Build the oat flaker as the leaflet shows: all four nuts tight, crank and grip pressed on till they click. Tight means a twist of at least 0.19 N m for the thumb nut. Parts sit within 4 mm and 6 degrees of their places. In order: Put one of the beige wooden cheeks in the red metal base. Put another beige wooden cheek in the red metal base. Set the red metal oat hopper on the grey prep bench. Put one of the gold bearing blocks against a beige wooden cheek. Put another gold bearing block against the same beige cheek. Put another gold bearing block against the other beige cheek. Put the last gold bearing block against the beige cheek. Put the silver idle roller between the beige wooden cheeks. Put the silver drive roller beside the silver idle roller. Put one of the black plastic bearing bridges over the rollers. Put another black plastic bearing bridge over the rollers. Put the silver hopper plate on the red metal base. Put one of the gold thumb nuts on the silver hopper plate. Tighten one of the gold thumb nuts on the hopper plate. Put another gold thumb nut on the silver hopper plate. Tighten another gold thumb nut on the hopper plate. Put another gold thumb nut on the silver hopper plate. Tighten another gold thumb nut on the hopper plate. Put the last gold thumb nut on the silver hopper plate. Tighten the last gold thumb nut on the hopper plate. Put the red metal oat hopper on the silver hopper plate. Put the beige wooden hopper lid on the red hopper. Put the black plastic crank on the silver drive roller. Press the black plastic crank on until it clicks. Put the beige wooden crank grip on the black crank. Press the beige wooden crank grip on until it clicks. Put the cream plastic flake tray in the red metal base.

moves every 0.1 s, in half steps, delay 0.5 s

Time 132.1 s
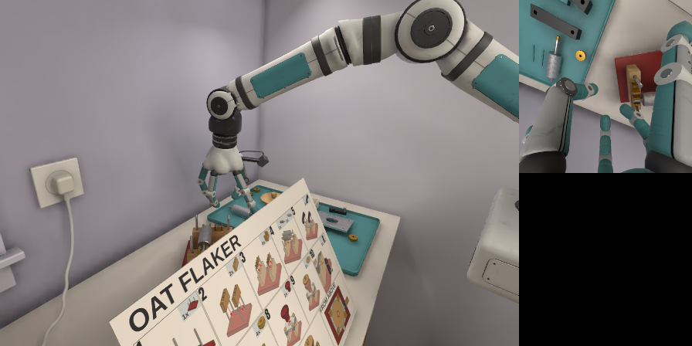C521 R482586429498599510419504441049t500468647i611464630m519526647r481526646l388464629e573487392

R515554554500476494500
R511548528501488498500
R506530508500494500500
R504512501
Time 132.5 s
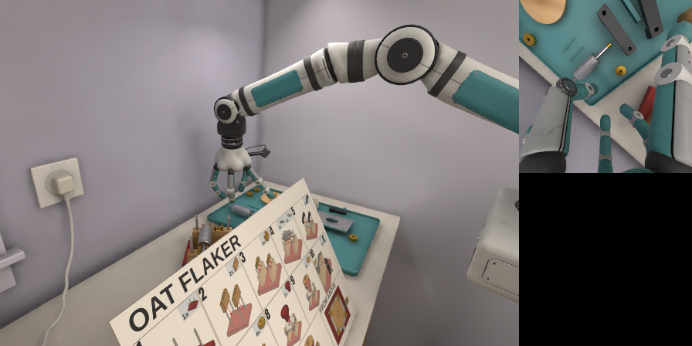C521 R487594453505599510450511414049t500468647i611464630m519526647r481526646l388464629e571499403

hold
hold
hold
R506516502
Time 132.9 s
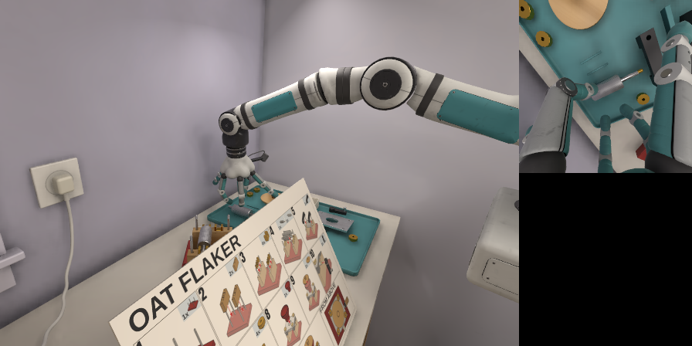C521 R489604461506599510461512409049t500468647i611464630m519526647r481526646l388464629e569508407

R508534502t500502500i501500499m499498500r501499500
R509542505t500505500m497496500r503497500
R505532504t500505500
R504520501t500505500i502499498m497496500r503497500
